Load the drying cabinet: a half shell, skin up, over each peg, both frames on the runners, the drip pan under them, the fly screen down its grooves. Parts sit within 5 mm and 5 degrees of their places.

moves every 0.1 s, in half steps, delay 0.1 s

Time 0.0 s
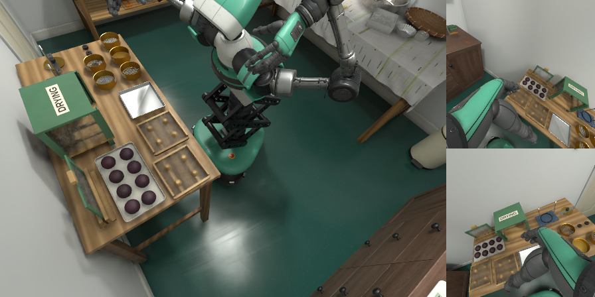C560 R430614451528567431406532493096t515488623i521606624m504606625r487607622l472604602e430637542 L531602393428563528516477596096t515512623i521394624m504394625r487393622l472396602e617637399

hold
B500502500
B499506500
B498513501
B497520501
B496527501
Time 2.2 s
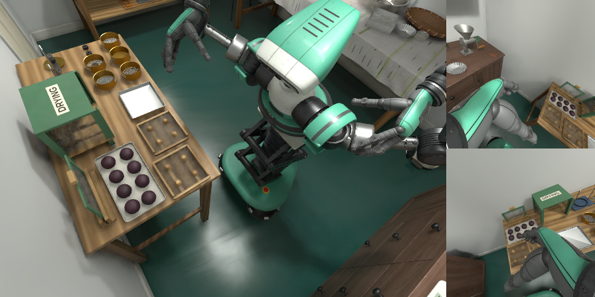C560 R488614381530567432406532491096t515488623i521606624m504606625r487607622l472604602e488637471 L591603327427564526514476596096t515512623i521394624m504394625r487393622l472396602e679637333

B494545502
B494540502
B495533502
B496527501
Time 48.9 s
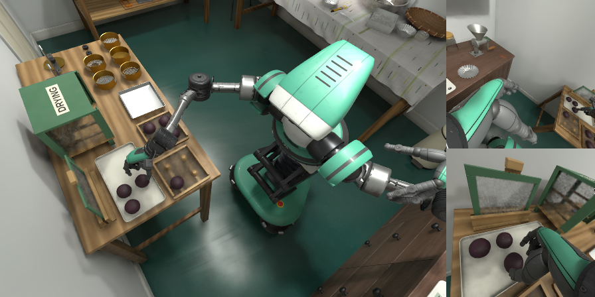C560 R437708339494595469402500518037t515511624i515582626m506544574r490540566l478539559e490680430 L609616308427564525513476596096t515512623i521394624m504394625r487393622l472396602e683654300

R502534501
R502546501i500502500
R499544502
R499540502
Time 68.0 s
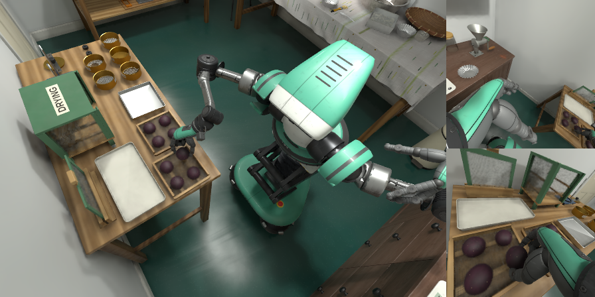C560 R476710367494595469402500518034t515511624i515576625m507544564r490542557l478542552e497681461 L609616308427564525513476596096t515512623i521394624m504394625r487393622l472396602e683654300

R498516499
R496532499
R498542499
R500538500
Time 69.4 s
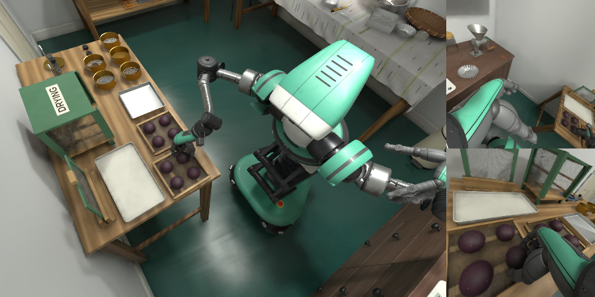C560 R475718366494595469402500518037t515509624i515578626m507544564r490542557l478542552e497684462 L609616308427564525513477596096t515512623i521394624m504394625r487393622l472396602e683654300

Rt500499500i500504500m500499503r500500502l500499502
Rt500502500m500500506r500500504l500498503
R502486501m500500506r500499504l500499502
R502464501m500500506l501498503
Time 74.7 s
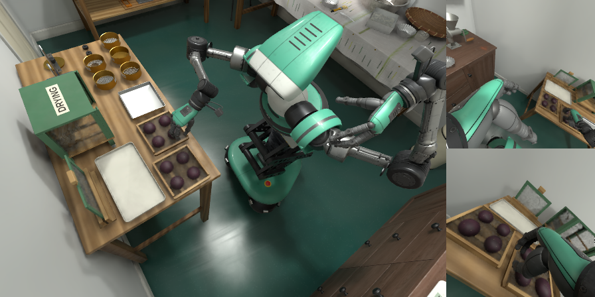C560 R471703395484598487422479441023t515528624i524565625m506565625r490540566l478539560e484678495 L581615353432564536527477593096t515512623i521394624m504394625r487393622l472396602e655654332

B490459480
B493470486
B496482491
hold
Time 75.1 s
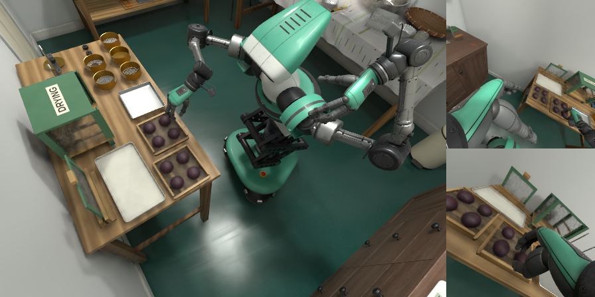C560 R467703411483598487420479443023t515528624i524565625m506565625r490540566l478539560e483678514 L575615365433564538530477593096t515512623i521394624m504394625r487393622l472396602e647654343

hold
hold
hold
hold
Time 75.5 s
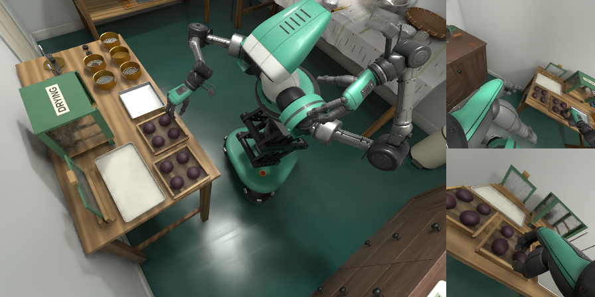C560 R467703410483598488420479443023t515528624i524565625m506565625r490540566l478539560e483678514 L576616363433564538530476592096t515512623i521394624m504394625r487393622l472396602e647654343

hold
hold
hold
R500522500
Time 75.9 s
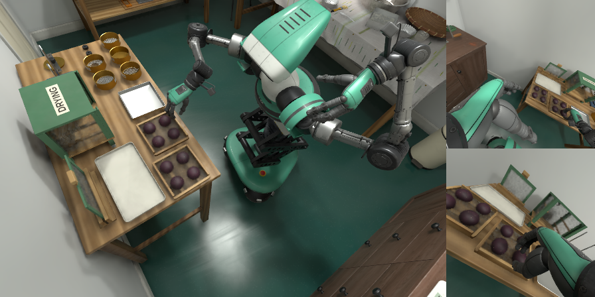C560 R467703410483598488420479444023t515528624i524565625m506565625r490540566l478539560e483678514 L575616364433564538530476592096t515512623i521394624m504394625r487393622l472396602e647654343

R499546502
R499562502
R499558502
R499552502
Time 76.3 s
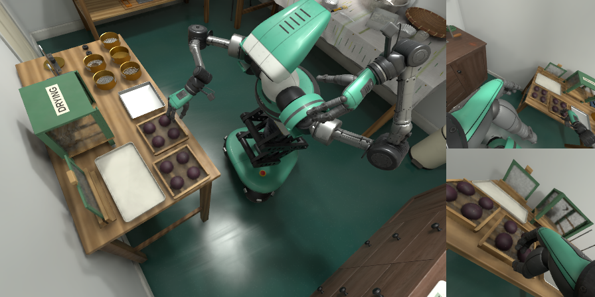C560 R467713410483598488420479443023t515528624i524565625m506565625r490540566l478539560e484682515 L575616364433564538530476592096t515512623i521394624m504394625r487393622l472396602e647654343

R499542502
R500524500
R500508500
hold
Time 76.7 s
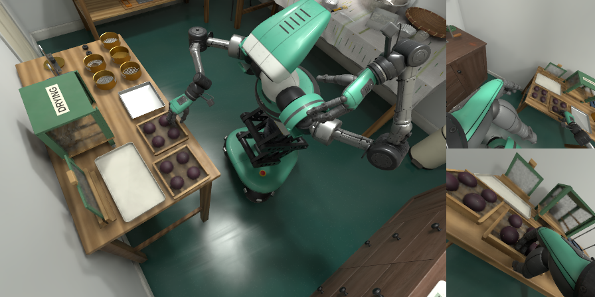C560 R466719410483598488420479444023t515528624i524565625m506565625r490540566l478539560e484685516 L575616364433564538530476592096t515512623i521394624m504394625r487393622l472396602e647654343

hold
Rt500506500i500495500m500495500
hold
Ri500495500m500495500
Rt500505500i500495500m500495500
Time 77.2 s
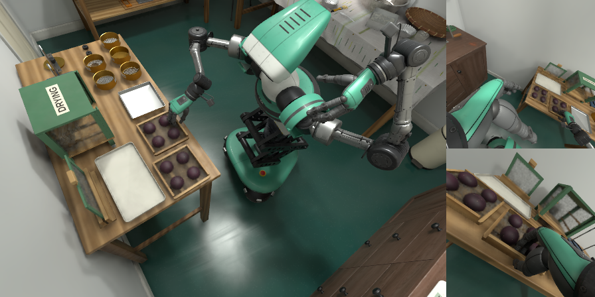C560 R466719411483598488420479444012t515533625i524560625m506560625r490540566l478539560e484685516 L575616364433564538530476592096t515512623i521394624m504394625r487393622l472396602e647654343

Rt500505500i500495500m500495500
Rt500505500i500495500m500495500
Rt500500499i500495500m500495500
Rt500504498i499498499m500498499
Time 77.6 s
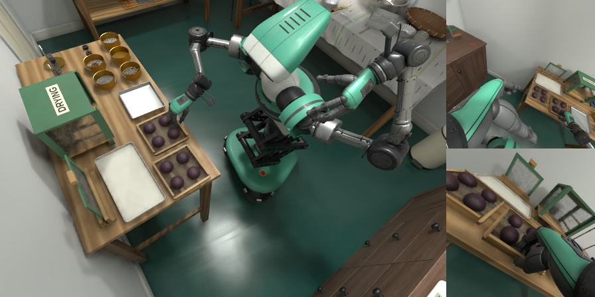C560 R466719411483598488420479444006t515535625i525556626m506556626r490540566l478539560e484685516 L575616364433564538530476592096t515512623i521394624m504394625r487393622l472396602e647654343

Rt501513496i498495498m500495497r500500498l500500498
Rt502522492i498493496m499493495r500500497l501500497
R502498501496500507500t503523491i498491496m499491495
R503494503487500519500t503521492i498490496m499490495r500500497l501501497
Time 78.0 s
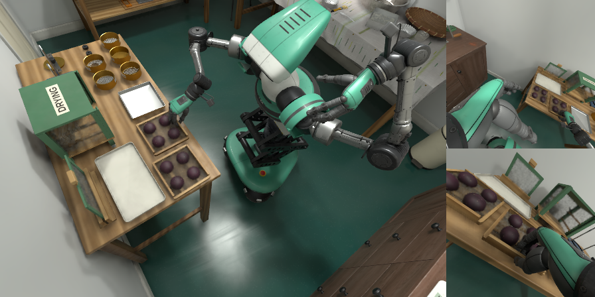C560 R466719410482597487420478444003t515538624i524556625m506556625r490540563l479539557e484685516 L575616364433564538530476592096t515512623i521394624m504394625r487393622l472396602e647654343

R505490504481500530500r500500497
R504484506478500533500l501500498
R505470504480500527500m499489494r500500497l500500498
R503446503489500515500
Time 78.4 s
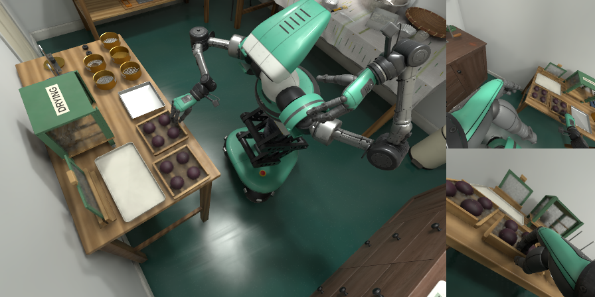C560 R467714411463589473427454449004t515539624i524557626m506558626r490540560l479540554e486688521 L575616364433564538530476592096t515512623i521394624m504394625r487393622l472396602e647654343

R492426506t502518493i497487495m499487493r500501497l500500498
R475422517
R450436534r500501498l500501498
R429456548
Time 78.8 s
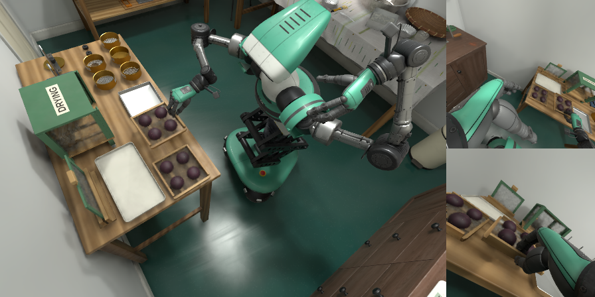C560 R460701415462589473428454449003t514539624i523557626m507558626r490541557l479540552e487682525 L576616364433564538530476592096t515512623i521394624m504394625r487393622l472396602e647654343

R416472556499502502500
R411480558t503518493r499501499l500501499
R411480558
R411480558
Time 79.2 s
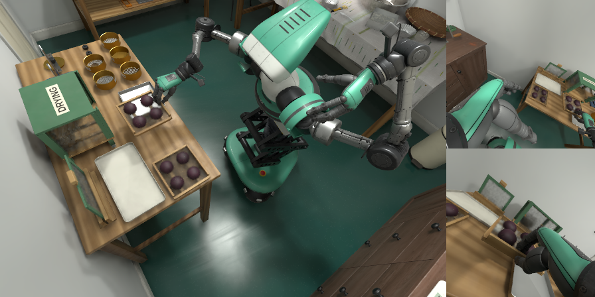C560 R442697426462589474427454449004t514539624i523557626m507558626r490542556l478542551e493681534 L575616364433564538530476592096t515512623i521394624m504394625r487393622l472396602e647654343

R418480555497502501500r500502499e519490525
R424482550e515490518
R445486536e509496511
R472492520e506496506
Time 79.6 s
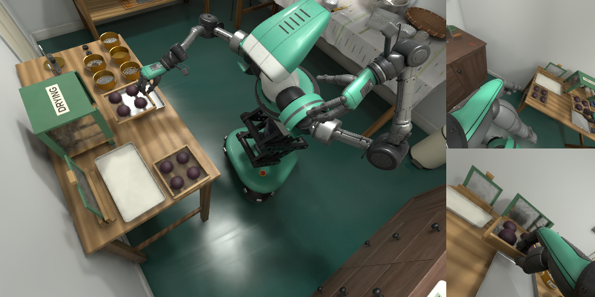C560 R428694435462588473427453450003t515539624i523557626m507557626r490543556l478542551e496679538 L575616364433564538530477592096t515512623i521394624m504394625r487393622l472396602e647654343

hold
hold
Rm499486492
hold
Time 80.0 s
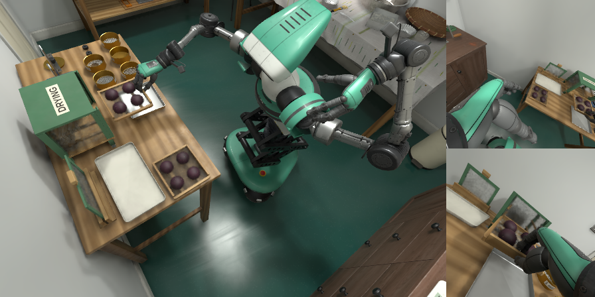C560 R428695435462588473427453450004t514539624i523557626m507558626r490543556l478542551e496679538 L575616364433564538530477592096t515512623i521394624m504394625r487393622l472396602e647654343

hold
R503496499
R503496497
hold
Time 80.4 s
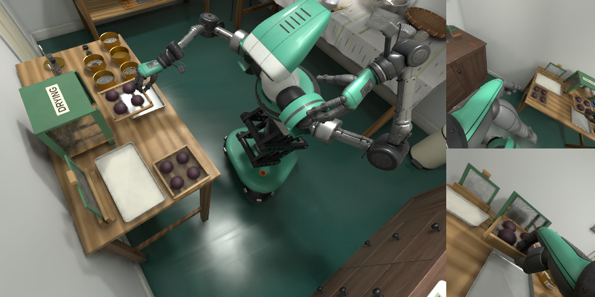C560 R428694434461588473427453450003t515539624i523557626m508557626r490543556l478542551e496679538 L575616364433564538530476592096t515512623i521394624m504394625r487393622l472396602e647654343

hold
hold
Rt502514495i499489496m498489494l501499502
hold
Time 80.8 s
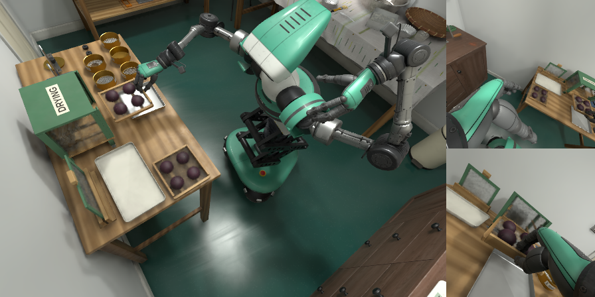C560 R428694434462588473427453450004t515539624i524557626m508558626r490543556l478541551e496679538 L575616364433564538530476592096t515512623i521394624m504394625r487393622l472396602e647654343

hold
Rl501498501
Ri497490496
hold
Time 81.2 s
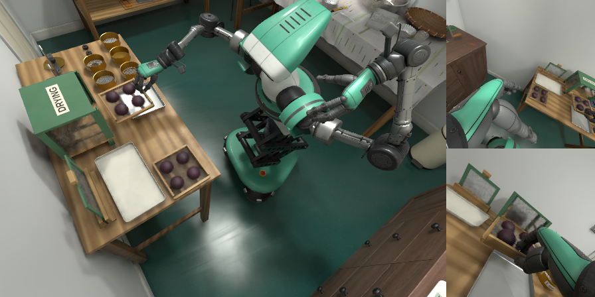C560 R428694434462588473427453450004t514539624i524557626m507558626r490543556l479539553e496679538 L575616364433564538530476592096t515512623i521394624m504394625r487393622l472396602e647654343

hold
hold
hold
R491502495499504504500
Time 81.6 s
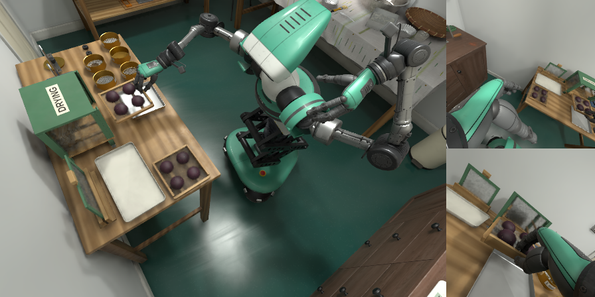C560 R428694434461588473427453450004t514539624i524557626m507558626r490543556l479539553e496679538 L575616364433564538530476592096t515512623i521394624m504394625r487393622l472396602e647654343

R481504487496506507500
R475506481
R475502481496504505500
R474500483
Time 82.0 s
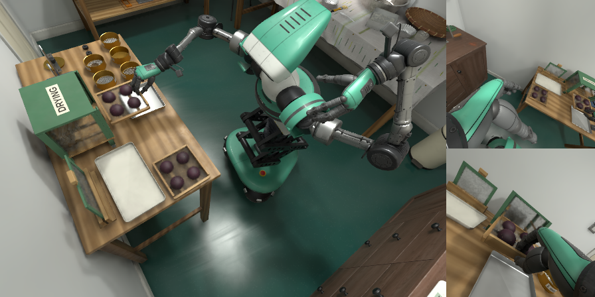C560 R424696431458587473427450453004t514539624i524557626m507558626r490543556l479539553e493680535 L575616364433564538530476592096t515512623i521394624m504394625r487393622l472396602e647654343

R478498484
R482498490
R492496493
R496496499
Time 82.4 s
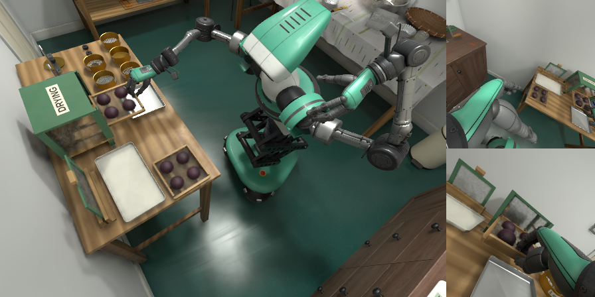C560 R420696429458587473427450454004t514539624i524557626m507558626r490543556l479539553e491681531 L575616364433564538530476592096t515512623i521394624m504394625r487393622l472396602e647654343

R498496499
hold
hold
hold
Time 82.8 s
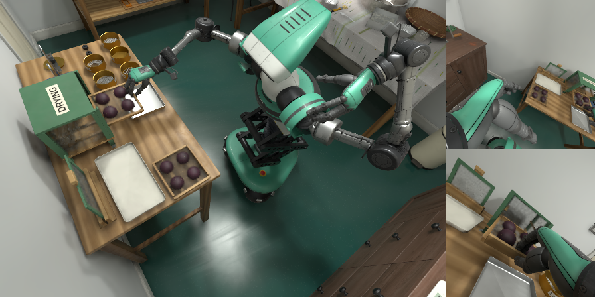C560 R420696428458586473427450454004t514539624i524557626m507558626r490543556l479539553e491681531 L575616364433564538530476592096t515512623i521394624m504394625r487393622l472396602e647654343

R492498491
R479496482
R467498474
R459496471
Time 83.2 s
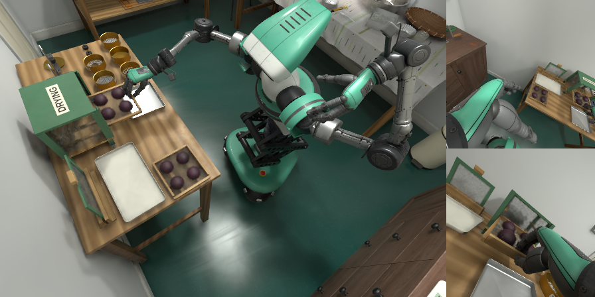C560 R416696425458587473427450454004t514539624i524557626m507558626r490543556l479539553e489681527 L575616364433564538530477592096t515512623i521394624m504394625r487393622l472396602e647654343

R455498470
R455496470
R457496471
R461496472
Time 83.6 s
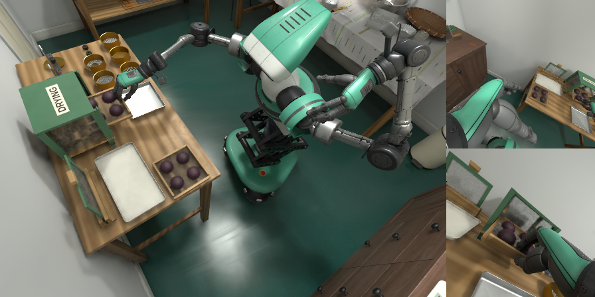C560 R407696419458587473427450454004t514539624i524557626m507558626r490543556l479539553e485681518 L575616364433564538530477592096t515512623i521394624m504394625r487393622l472396602e647654343

R476496483
hold
R500496500
hold
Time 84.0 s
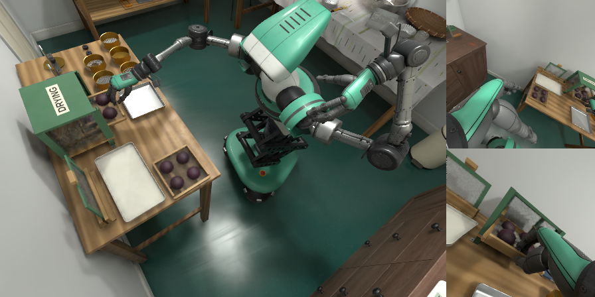C560 R404696417458586473427450454004t514539624i524557626m507558626r490543556l479539553e484681515 L575616364433564538530477592096t515512623i521394624m504394625r487393622l472396602e647654343

hold
R486498491
R471498480499502502500
R459496471
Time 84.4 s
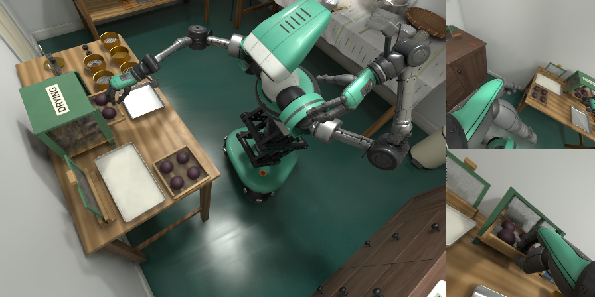C560 R401696415457586473427450454004t514539624i524557626m507558626r490543556l479539553e483681512 L575616364433564538530477592096t515512623i521394624m504394625r487393622l472396602e647654343

R454498467
R452496467
R452498467
R453496465
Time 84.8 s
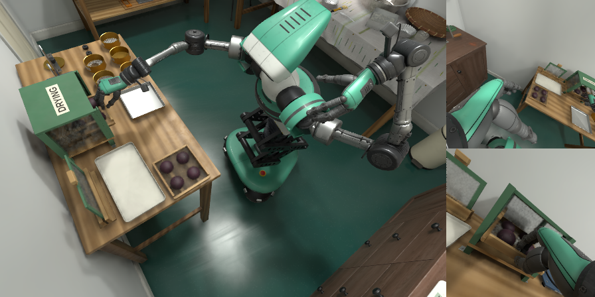C560 R392696409457586473426450455004t514539624i524557626m507558626r490543556l479539553e481680500 L575616364433564538530477592096t515512623i521394624m504394625r487393622l472396602e647654343

R454498467
R466500476500500500500
R482504485501500498500
R494504494501500498500
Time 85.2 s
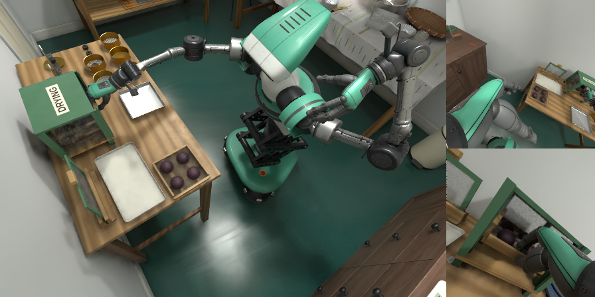C560 R384696404459587474426451454004t514538624i524557626m507558626r490543556l479539553e480679489 L575616364433564538530476592096t515512623i521394624m504394625r487393622l472396602e647654343

R497504497501500498500
R501504498
hold
R503500499
